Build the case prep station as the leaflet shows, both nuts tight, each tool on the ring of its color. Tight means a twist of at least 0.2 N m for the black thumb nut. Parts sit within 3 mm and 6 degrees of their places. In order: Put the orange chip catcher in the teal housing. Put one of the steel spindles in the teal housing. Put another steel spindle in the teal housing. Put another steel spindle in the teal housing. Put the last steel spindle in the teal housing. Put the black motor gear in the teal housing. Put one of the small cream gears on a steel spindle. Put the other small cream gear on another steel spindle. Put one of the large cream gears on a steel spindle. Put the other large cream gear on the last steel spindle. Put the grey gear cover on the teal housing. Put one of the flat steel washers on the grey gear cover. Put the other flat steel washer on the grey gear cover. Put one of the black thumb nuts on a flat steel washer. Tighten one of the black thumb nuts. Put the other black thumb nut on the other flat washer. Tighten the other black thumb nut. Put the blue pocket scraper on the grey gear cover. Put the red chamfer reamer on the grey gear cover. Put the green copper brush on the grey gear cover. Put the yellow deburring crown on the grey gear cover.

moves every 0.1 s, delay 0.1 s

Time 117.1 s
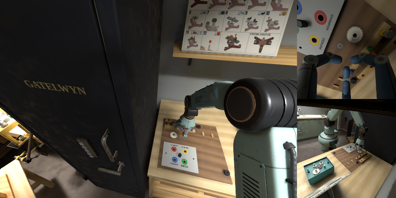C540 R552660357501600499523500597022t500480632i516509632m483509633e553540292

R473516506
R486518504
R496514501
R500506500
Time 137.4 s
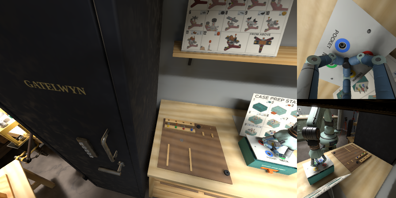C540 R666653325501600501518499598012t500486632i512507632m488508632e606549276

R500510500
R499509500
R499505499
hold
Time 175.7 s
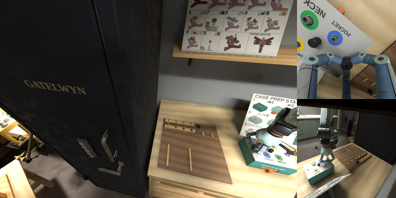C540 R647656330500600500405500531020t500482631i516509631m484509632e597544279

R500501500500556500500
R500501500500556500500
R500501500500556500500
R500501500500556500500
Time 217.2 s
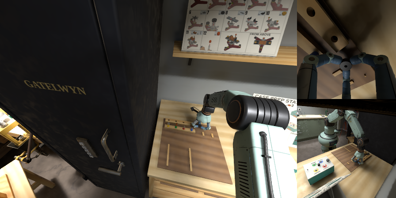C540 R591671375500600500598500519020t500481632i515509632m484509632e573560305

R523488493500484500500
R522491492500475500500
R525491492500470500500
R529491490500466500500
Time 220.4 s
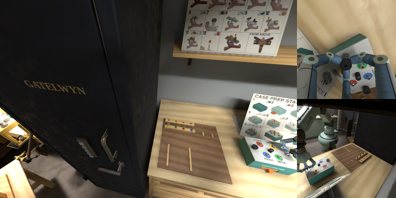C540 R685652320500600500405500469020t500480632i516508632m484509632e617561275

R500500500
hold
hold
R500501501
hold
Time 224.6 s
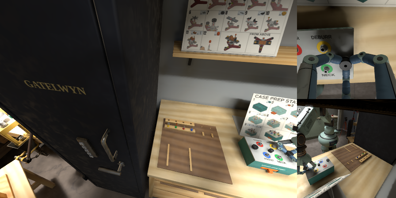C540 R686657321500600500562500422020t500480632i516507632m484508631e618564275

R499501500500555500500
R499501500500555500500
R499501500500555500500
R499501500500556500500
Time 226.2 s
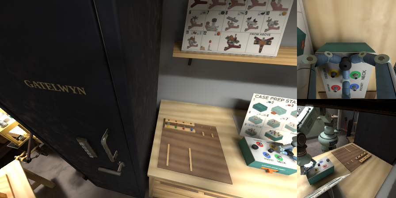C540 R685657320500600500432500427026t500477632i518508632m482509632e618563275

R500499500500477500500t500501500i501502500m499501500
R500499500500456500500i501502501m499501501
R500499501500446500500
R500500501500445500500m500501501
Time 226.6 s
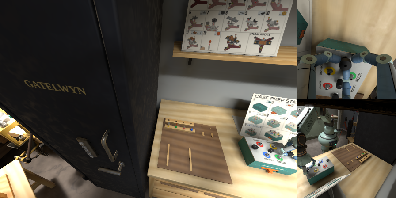C540 R685657320500600500459500409028t500477632i520510632m481510632e618563275

R500500500500445500500i500501500
R500500500500444500500m500501500
R500500500500445500500
R500500500500445500500
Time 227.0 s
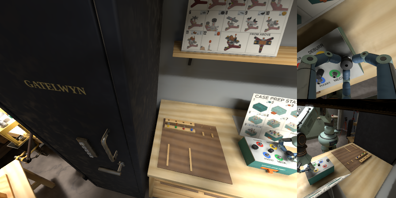C540 R685657321500600500541500409029t500477632i520511633m480511633e618563275

R500500500500445500500
R500500500500445500500
R500500500500445500500
R500499500500445500500
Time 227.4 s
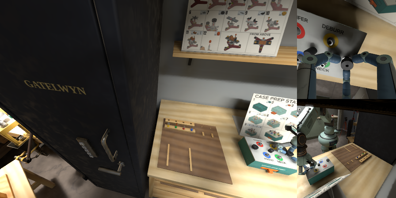C540 R685657321500600500595500468029t500477632i520511633m480511633e618563275

R500499500500444500500
R500500500499444500500
R501500500499445500500
R500500500500445501500
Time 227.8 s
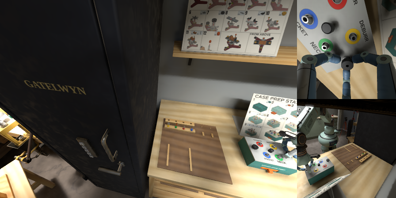C540 R685657321500600500582500557029t500477632i520511633m480511633e618563275

R500500500500445501500
R500500500500445500500
R500500500500445500500
R500500500500445500500
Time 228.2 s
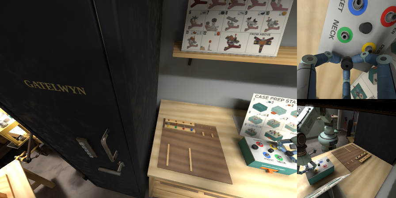C540 R685656321500600500524500597029t500477632i520511633m480512633e618563275

R500500500500444500500
R500500500500445500500
R500500500500445500500
R500500501500445500500
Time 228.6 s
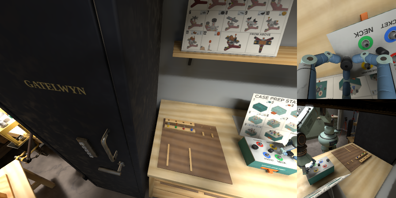C540 R685656321500600500436500577029t500477632i520511633m480512633e618563275

R500500501500445500500
R500500500500445500500
R500500500500445500500
R500499500500449500500
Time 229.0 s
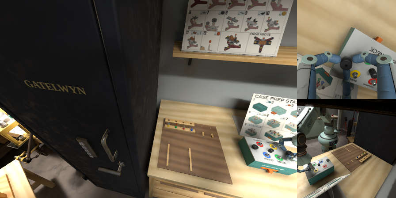C540 R685656321500600500401500516029t500477632i520511633m480512633e618563275

R500500500500468500500
R500500500500488500500
hold
hold
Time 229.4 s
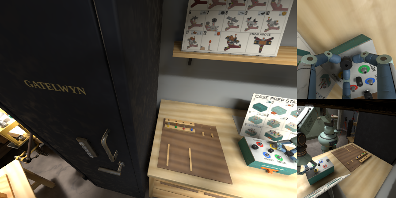C540 R685656321500600500406500467029t500477632i520511633m480511633e618563275

Rt500505500i496498500m504497500
hold
Ri496498500m504498500
Rt500498500i496497500m504498500
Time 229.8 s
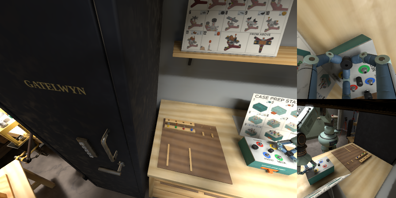C540 R686656321500600500406500467023t500480633i517510633m483510633e618563275

Rt500501499i497498498m503499498
Rt500504497i494497496m506497496
Rt500508496i492496494m508496494
Ri492496494
R500500500500504500500t500506497m508496495
R500499500500523500500
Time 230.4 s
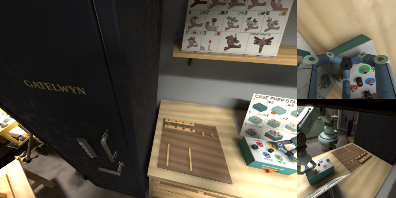C540 R685656321500600500406500467021t500481632i516509632m484509632e618563275

R500499500500544500500
R500500500500554499500m507495495
R500499500500555499500
R499499500500555500500
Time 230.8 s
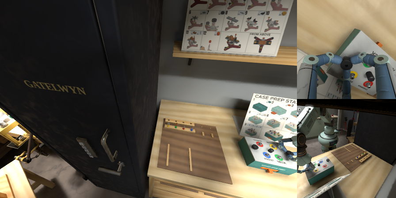C540 R686656321500600500402500520020t500481632i516509632m485509632e618563275

R500500500500556500500
R500500499500556500500
R500499500500556500500
R500499500500556500500
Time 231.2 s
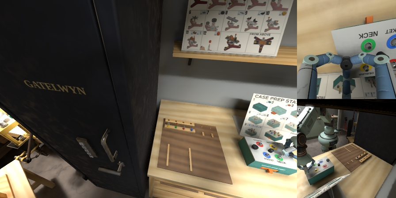C540 R686656321500600500448500586020t500481632i516509632m484509632e618563275

R499499500500556500500
R499499500500555500500
R500500499501555500500
R500500499501556500500
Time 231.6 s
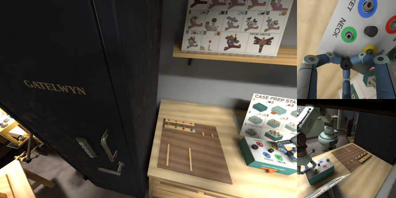C540 R685656321500600499528501596021t500481632i516509632m484509632e618563275

R499499500500556500500
R500499500500555500500
R500499500500555500500m507494495
R499499500500555500500
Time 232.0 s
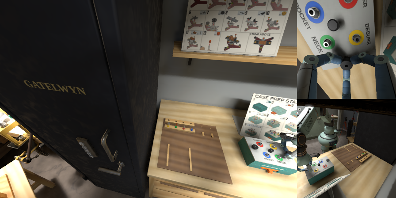C540 R685657321500600500590500544020t500481632i516509632m484509632e618563275

R499500500500556499500
R500499500500556499500
R500499500500555500500
R500500500500556500500
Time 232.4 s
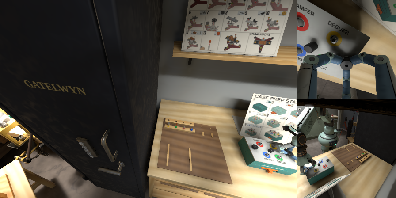C540 R686657321500600500593500464021t500481632i516509632m484509632e618563275

R499499500500555500500
R499499500500555500500
R500500500500555499500
R500499500500555499500
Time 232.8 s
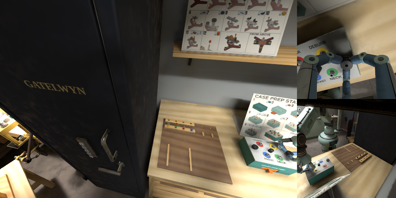C540 R685657321499600500536500407021t500481632i516509632m484509632e618563275

R499499500500556500500
R500500500500556500500
R500499500500552500500
R499499500500532500500
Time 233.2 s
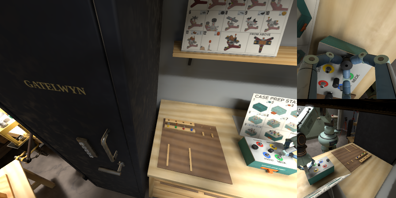C540 R685657321500600500455500411020t500481632i516509632m484509632e618563275

R500499500500512500500
hold
hold
hold
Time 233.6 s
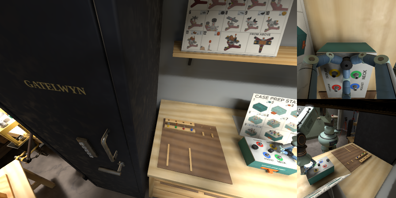C540 R686657321500600500432500427021t500481632i516509632m484509632e618563275

hold
hold
Ri492496496m507493495
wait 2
Rt500503499i496498498m504497498
Rt500500499i500500499m501500500
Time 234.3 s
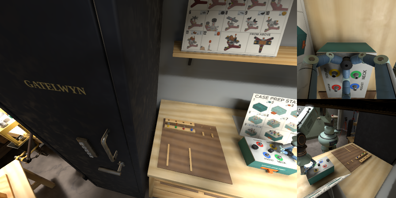C540 R686657321500600500432500427020t500481632i516509632m484508632e618563275

Rt500498500i502501500m499501500
Rt500497499i503501499m498502499
Rm498501499
hold
Rt500500501i501501500m498501500
Rt500500501i501501501
R500500500500488500500m499501501
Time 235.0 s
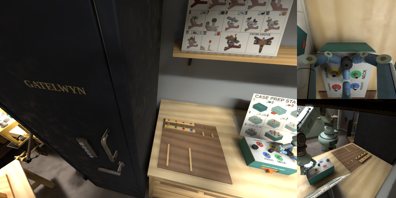C540 R686656321500600500432500427027t500477632i519510632m481510632e618563275

R500500500500466500500
R500500500500450500500
R499500500500446500500
R500500500500445500500
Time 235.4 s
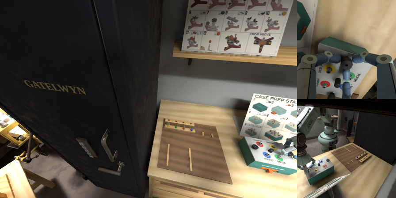C540 R686656321500600500479500402029t500477632i520511632m480511633e618563275

R500500500500445500500
R500500499500444500500
R500500500500445500500
R500499500500445500500
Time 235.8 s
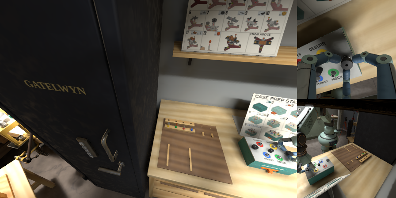C540 R685656321500600500549500413029t500477632i520511632m480511633e618563275

R500500500500444500500
R500500500500445500500
R500500500500445500500
R500500500500444500500
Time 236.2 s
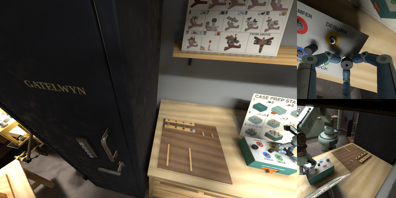C540 R685656321500600500597500477029t500477632i520511632m480511633e618563275

R500500500499445500500
R500500500499445500500
R500500500500444501500
R500500500500445501500
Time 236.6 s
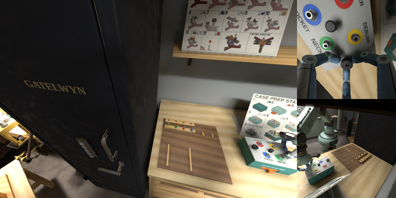C540 R685656321501600500583500557029t500477632i520511632m480511633e618563275

R500500500500445500500
R500500500500445500500
R500500500500445500500
R500500500500445500500
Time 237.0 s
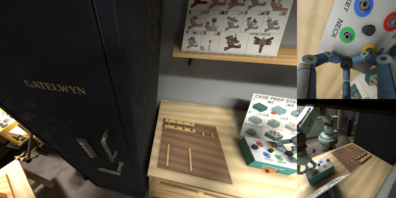C540 R685656321500600500514500599029t500477632i520511632m480511633e618563275

R500500500500444500500
R500500500500444500500
R500500500500445500500
R500500500500445500500
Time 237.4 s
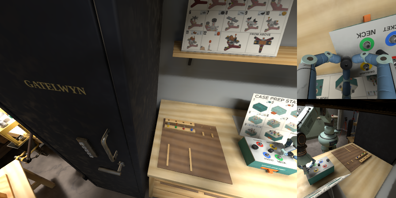C540 R685656321500600500437500577029t500477632i520511632m480511633e618563275

R500500500500445500500
R500500500500445500500
R500500500500444500500
R500500500500457500500
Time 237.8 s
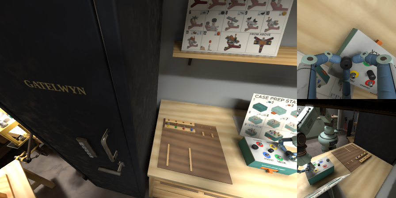C540 R685656321500600500400500506029t500477632i520511632m480511633e618563275

R500500500500479500500
hold
hold
hold
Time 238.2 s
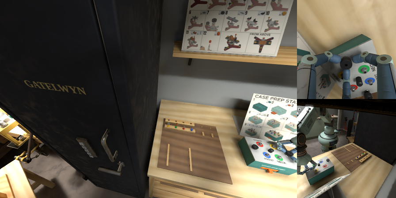C540 R685656321500600500406500467029t500477632i520511632m480511633e618563275

hold
hold
R500501500
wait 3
Rt500505500i496498500m504497500
hold
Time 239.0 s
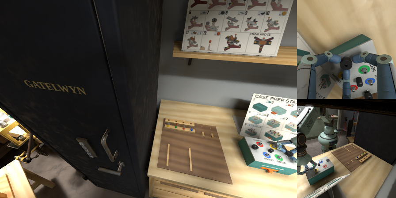C540 R685657321500600500406500467029t500477632i520511632m480511633e618563275

Rt500505500i496498500m505497500
Rt500499500i496498500m501500500
Rt500501499i498499499m503498498
Rt500504497i494497496m506496495
Rt500506496i493496494m509495494
